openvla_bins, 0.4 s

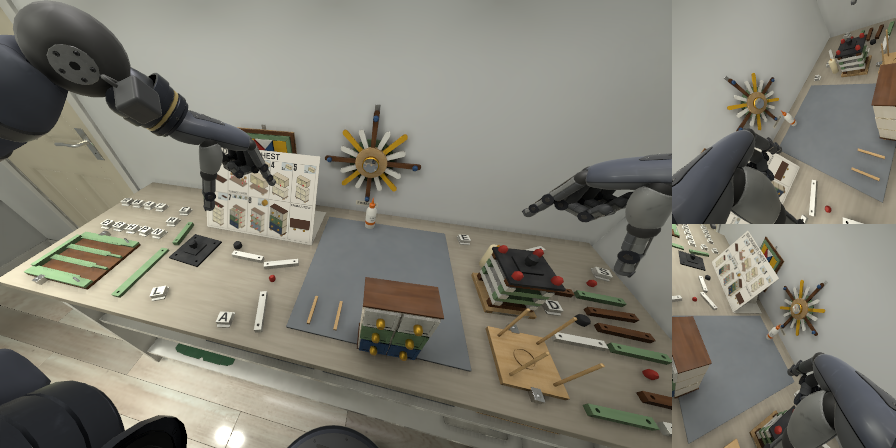R 325 15 309, 0 75 67, -38 -62 69, 72, tips 15 -13 123, 15 106 124, 6 44 75, -10 40 66, -21 39 60. L -162 -59 391, 0 75 67, -74 45 -51, 70, tips 15 12 123, 16 -102 125, 6 -44 74, -10 -40 66, -22 -39 59. Base. Head 13 42. Camera 581, 0 -75 -66

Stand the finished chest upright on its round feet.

done
